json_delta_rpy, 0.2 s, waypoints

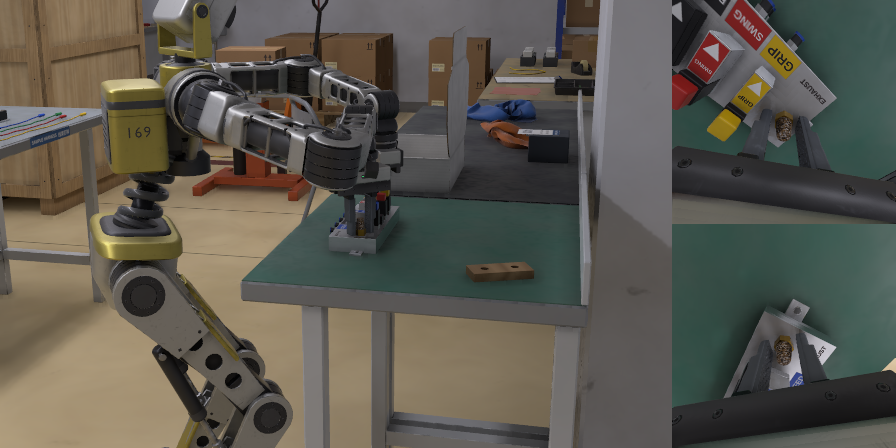R 328 -227 844, 0 -1 -100, -99 -15 0, 29. L 439 -50 844, 0 0 -100, 3 100 0, 29. Base. Camera -251 -1860 1340, 30 92 -27, 95 -31 -1

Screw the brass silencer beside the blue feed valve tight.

{"right": {"position": {"x": -0.1, "y": 0.0, "z": 0.0}, "rotation": {"roll": 0.0, "pitch": 0.0, "yaw": -0.5}}, "left": {"position": {"x": 0.0, "y": 0.6, "z": 0.0}, "rotation": {"roll": 0.0, "pitch": 0.0, "yaw": -0.6}}, "base": {"forward": -0.1, "left": 0.0, "turn_left": 0.0}}
